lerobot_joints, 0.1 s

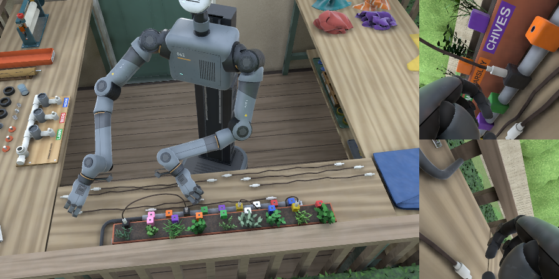R joints 46 42 -63 59 2 -37 47, 770 -334 45, 31 -49 -81, 94 26 20, 8, tips 17 29 107, 25 63 108, 6 44 75, -13 40 67. L joints 33 10 -52 75 -21 -115 72, 548 144 44, -19 55 -82, -78 -59 -21, 8, tips 17 -29 108, 25 -64 109, 6 -44 74, -13 -40 67. Torso joints 734. Base. Camera 1218 467 1412, -56 -22 -80, -33 94 -3
{"right_j1.pos": 45.8, "right_j2.pos": 42.3, "right_j3.pos": -62.5, "right_j4.pos": 59.5, "right_j5.pos": 2.3, "right_j6.pos": -36.7, "right_j7.pos": 46.6, "right_grip.pos": 8, "right_thumb_x.pos": 17.5, "right_thumb_y.pos": 29.4, "right_thumb_z.pos": 107.3, "right_index_x.pos": 25.5, "right_index_y.pos": 63.4, "right_index_z.pos": 108.5, "right_middle_x.pos": 5.6, "right_middle_y.pos": 43.8, "right_middle_z.pos": 75.0, "right_ring_x.pos": -13.1, "right_ring_y.pos": 40.1, "right_ring_z.pos": 66.5, "left_j1.pos": 32.6, "left_j2.pos": 10.1, "left_j3.pos": -52.4, "left_j4.pos": 75.2, "left_j5.pos": -20.8, "left_j6.pos": -115.0, "left_j7.pos": 72.3, "left_grip.pos": 9, "left_thumb_x.pos": 17.2, "left_thumb_y.pos": -29.3, "left_thumb_z.pos": 107.9, "left_index_x.pos": 25.5, "left_index_y.pos": -63.9, "left_index_z.pos": 109.0, "left_middle_x.pos": 5.6, "left_middle_y.pos": -44.2, "left_middle_z.pos": 74.4, "left_ring_x.pos": -13.1, "left_ring_y.pos": -40.0, "left_ring_z.pos": 66.8, "t1.pos": 734.3, "forward.pos": 0.0, "left.pos": 0.0, "turn_left.pos": 0.0}

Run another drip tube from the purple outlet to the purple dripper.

{"right_j1.pos": 45.7, "right_j2.pos": 41.9, "right_j3.pos": -62.5, "right_j4.pos": 58.9, "right_j5.pos": 1.9, "right_j6.pos": -36.4, "right_j7.pos": 46.9, "right_grip.pos": 8, "right_thumb_x.pos": 17.5, "right_thumb_y.pos": 29.2, "right_thumb_z.pos": 107.3, "right_index_x.pos": 25.6, "right_index_y.pos": 64.0, "right_index_z.pos": 108.5, "right_middle_x.pos": 5.6, "right_middle_y.pos": 43.7, "right_middle_z.pos": 74.8, "right_ring_x.pos": -13.3, "right_ring_y.pos": 40.3, "right_ring_z.pos": 66.4, "left_j1.pos": 32.6, "left_j2.pos": 9.9, "left_j3.pos": -52.6, "left_j4.pos": 74.6, "left_j5.pos": -20.8, "left_j6.pos": -114.6, "left_j7.pos": 72.7, "left_grip.pos": 9, "left_thumb_x.pos": 17.3, "left_thumb_y.pos": -29.2, "left_thumb_z.pos": 108.0, "left_index_x.pos": 25.6, "left_index_y.pos": -63.6, "left_index_z.pos": 109.0, "left_middle_x.pos": 5.6, "left_middle_y.pos": -44.2, "left_middle_z.pos": 74.1, "left_ring_x.pos": -13.2, "left_ring_y.pos": -39.9, "left_ring_z.pos": 66.8, "t1.pos": 734.2, "forward.pos": 0.0, "left.pos": 0.0, "turn_left.pos": 0.0}
